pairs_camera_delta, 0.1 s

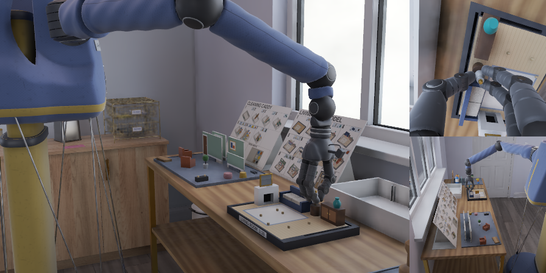R 335 177 1385, -3 99 14, -83 6 -55, 8, tips 0 -15 175, 15 16 177, -15 14 177. Base. Camera 508, -2 -98 -18

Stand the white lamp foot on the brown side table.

position x=+0 y=+6 z=+1 rotation rx=+0.0 ry=+0.0 rz=-0.1 grip=-8 thumb thumb_x=+0 thumb_y=+11 thumb_z=-5 index index_x=+0 index_y=-11 index_z=-4 middle middle_x=+0 middle_y=-7 middle_z=-2 | base forward=+0 left=+0 turn_left=+0.0
